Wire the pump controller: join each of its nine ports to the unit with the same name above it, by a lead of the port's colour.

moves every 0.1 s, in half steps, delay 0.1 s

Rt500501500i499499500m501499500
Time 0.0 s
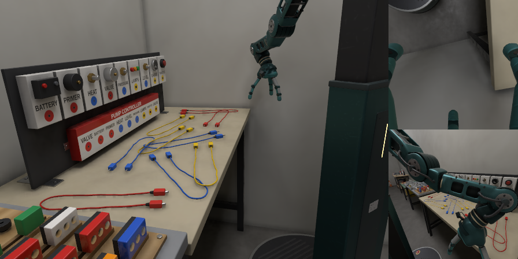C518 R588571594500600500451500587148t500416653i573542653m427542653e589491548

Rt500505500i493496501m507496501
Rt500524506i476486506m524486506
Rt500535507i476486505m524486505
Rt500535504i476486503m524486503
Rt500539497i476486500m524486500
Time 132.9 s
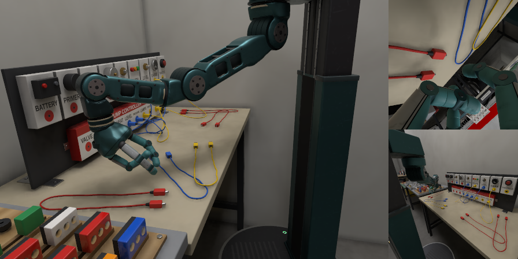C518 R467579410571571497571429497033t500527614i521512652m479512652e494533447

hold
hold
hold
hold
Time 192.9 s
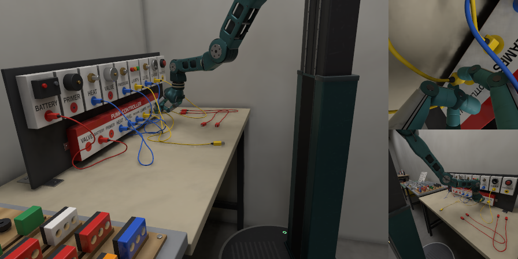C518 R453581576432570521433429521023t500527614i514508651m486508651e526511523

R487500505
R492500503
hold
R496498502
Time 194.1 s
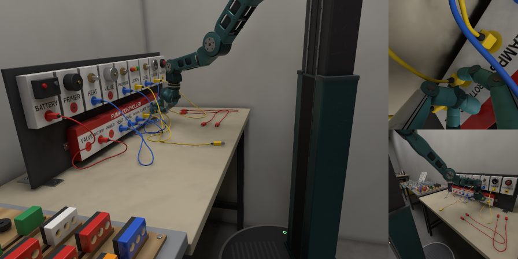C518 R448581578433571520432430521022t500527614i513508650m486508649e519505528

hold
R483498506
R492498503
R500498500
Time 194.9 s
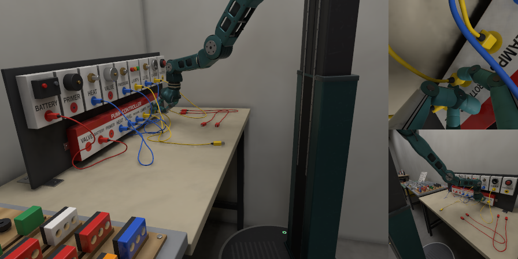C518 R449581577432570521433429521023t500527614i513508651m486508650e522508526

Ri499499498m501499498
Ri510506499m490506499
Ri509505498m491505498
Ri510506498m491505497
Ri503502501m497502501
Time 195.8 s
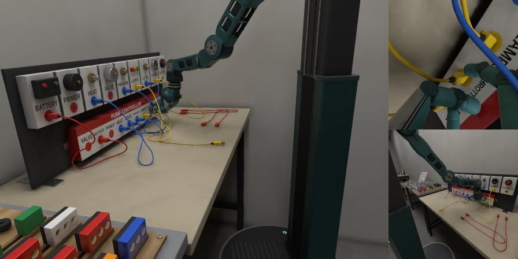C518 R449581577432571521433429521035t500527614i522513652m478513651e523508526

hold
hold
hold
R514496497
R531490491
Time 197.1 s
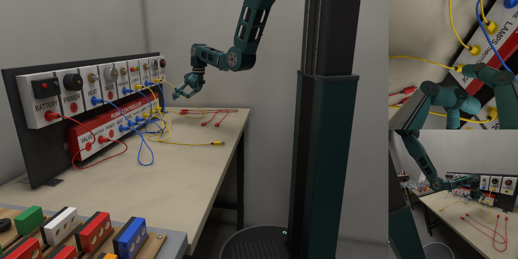C518 R482562580431571517431429517033t500527614i520512652m479512653e544518519

R545436578500490500500
R525442593501488499500
R503454602500488497500
R488464604499490499500
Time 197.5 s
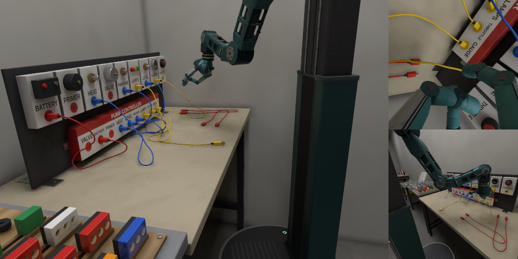C518 R490549598430571511430429511033t500527614i520512652m479512653e541509537

R477472594500492500500
R477480577501494499500
R483486553501496499500
R488492533
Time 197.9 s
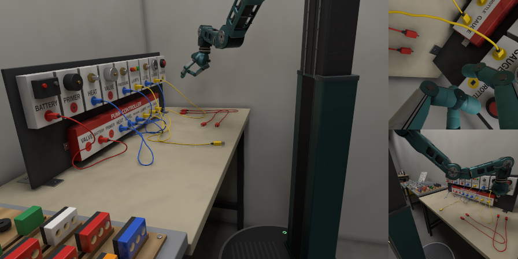C518 R485544616430571506429430507033t500527614i520512652m479512653e536493553

R495496514
R497498503500500500500
hold
hold
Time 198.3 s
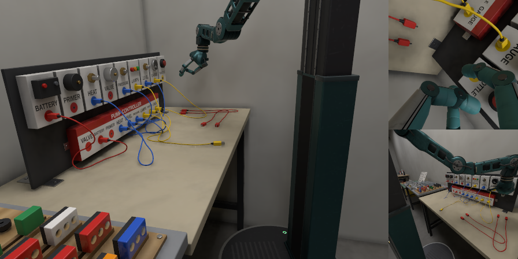C518 R484543619430571506429430507033t500527614i520512652m479512653e536490555

R500502500
R500508500e501508499
R500518500e501520499
R500530500e501534499
R500542500e501542499
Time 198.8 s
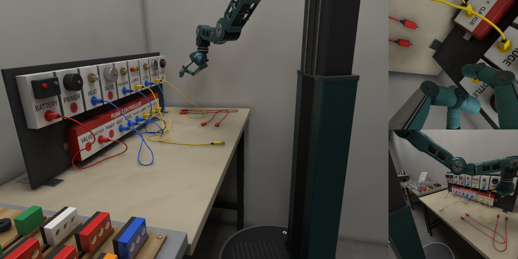C518 R484546619430571506429430507033t500527614i520512652m479512653e536494555

R500552500e501546499
R500556500e500546500
R500552500e500546500
R500544500e500546500
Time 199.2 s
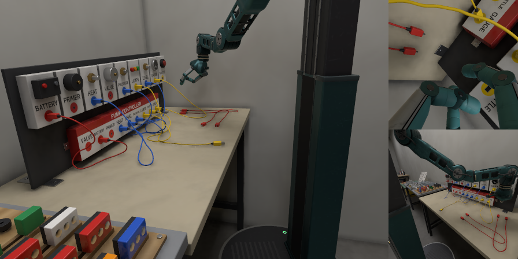C518 R484557619430571506429430507033t500527614i520512652m479512653e536504555

R500544500e501546499
R500544500e501546499
R500544500e500546500
R500544500e500546500
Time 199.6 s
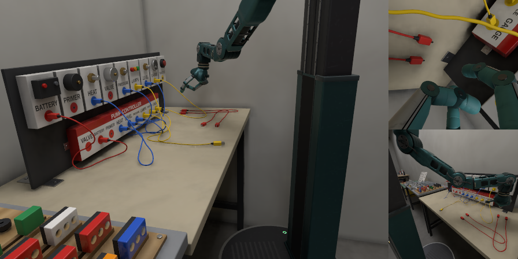C518 R484567619430571506429430507033t500527614i520512652m479512653e536514555

R500544500e501546499
R500544500e501546499
R500542500e501546499
R500536500e500546500
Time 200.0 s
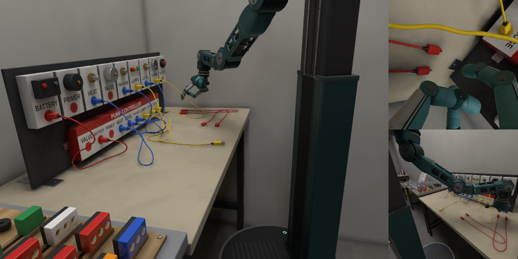C518 R484576619430571506429430507033t500527614i520512652m479512653e536524555

R500524500e500534500
hold
hold
hold
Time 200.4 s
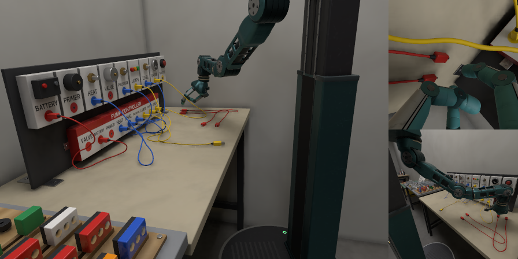C518 R484580620430571506429430507033t500527614i520512652m479512653e536528555

hold
hold
R499510499
R500520497
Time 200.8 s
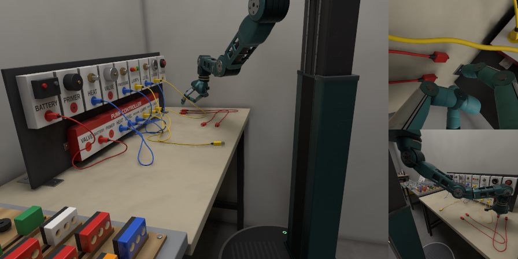C518 R484581619430571506429430507033t500527614i520512652m479512653e536528555

R501534499501500501500
R501546499
R501548499
R500542500
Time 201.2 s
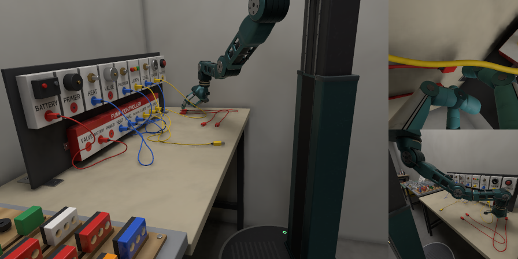C518 R484590619429571506430429506033t500527614i520512652m479512653e536528555

R500530500
R500518500
R501510499
hold
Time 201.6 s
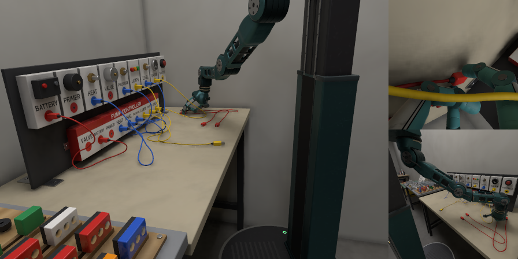C518 R484594619429571506430429506033t500527614i520512652m479512653e535527556

hold
hold
Ri491495500m509495500
Ri482490492m518490492
Ri482489491m519489491
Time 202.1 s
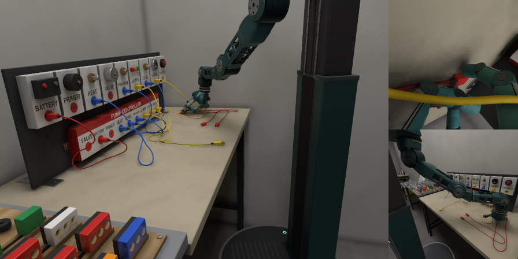C518 R485594619429571506430429506027t500527614i517510653m483510653e536527556

R500500500i480489488m520489488
Ri481489487m519489487
hold
Rm519489488
Ri481489488
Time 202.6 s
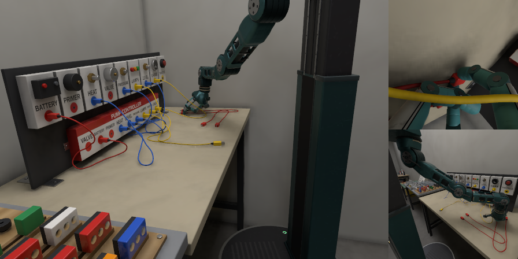C518 R485594619429571506430429506023t500527614i514508651m486508651e535527556

hold
hold
hold
R500492500e500494497
R500478500e500478497
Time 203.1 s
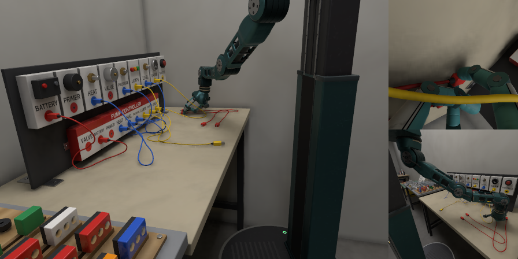C518 R485594619430571506430429506023t500527614i514508651m486508651e536527556

R500462500e500468497
R500452500e501466496
R501456499e501468496
R500460500e500466497
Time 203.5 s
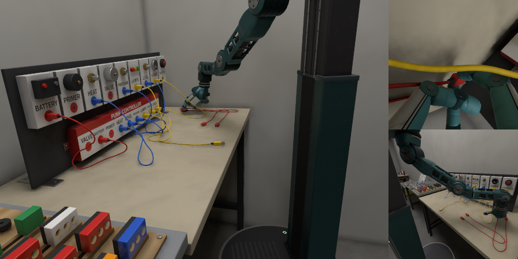C518 R485586619429571507430429506023t500527614i514508651m486508651e536520555

R500464500e500466497
R500466500e499464499
R500468500e500462500
R500466500e500464500
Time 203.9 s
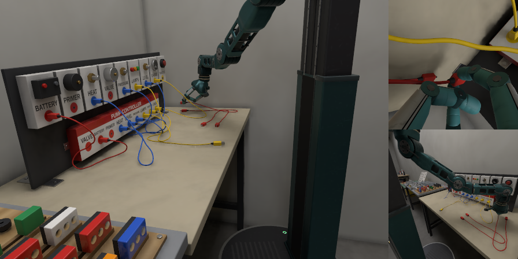C518 R485578619430571506430429506023t500527614i514508651m486508651e536513556

R500464500e500466497
R499466499e500466497
R499470499e499462499
R500482500e499462501
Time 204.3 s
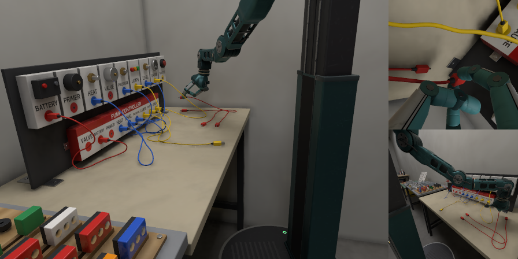C518 R484571619429571506430429506023t500527614i514508651m486508651e536505555

Re499478501
hold
hold
hold
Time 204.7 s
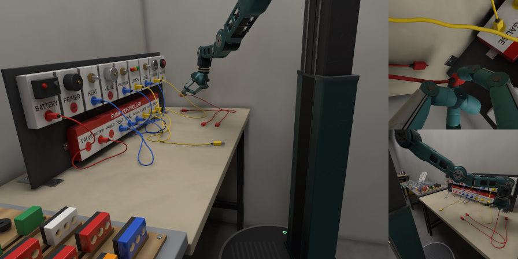C518 R484569619429571506430429506023t500527614i514508651m486508651e535502556

R503498497
R515498492500502500500
R532498483
R556498467500502500500
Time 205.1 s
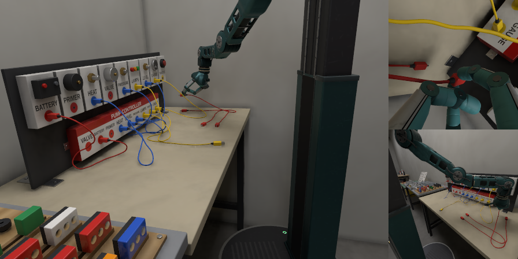C518 R487569618430571507430429507023t500527614i514508651m486508651e538507553

R573498451500502500500
R576498428500504500500
R565498410500504500500
R545500397500504500500
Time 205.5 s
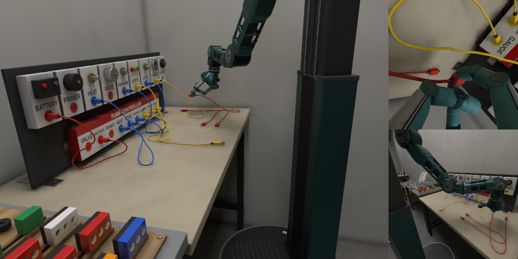C518 R501569606430571509430430508023t500527614i514508651m486508651e548524536

R526500390500504503500
R508502387502502504500
R497502387504502504500
R488502387504502504500
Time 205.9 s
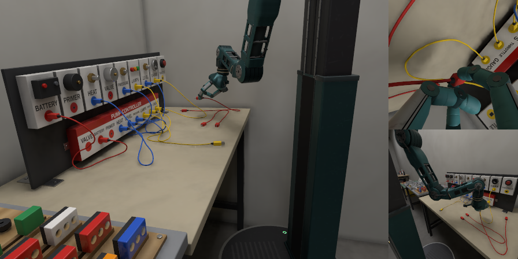C518 R506569583429570512431428509023t500527614i514508651m486508651e553535513

R481502389502502504500
R474502390500504503500
R471504391
R471504391497502500500
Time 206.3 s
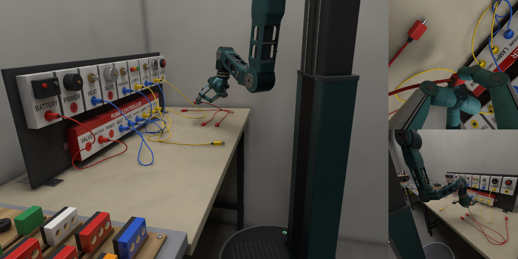C518 R502569559429568516432427510023t500527614i514508651m486508651e559538493

R470502392497502500500
R470500392496502499500
R470500392496502499500
R467502392496502499500
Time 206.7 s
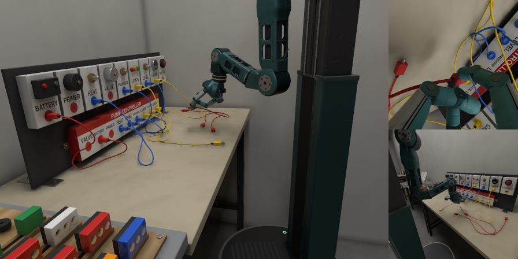C518 R495570536430570516431428513023t500527614i514508651m486508651e569537483

R466502394496502499500
R466500394497502500500
R464502392497502500500
R464502392497502500500
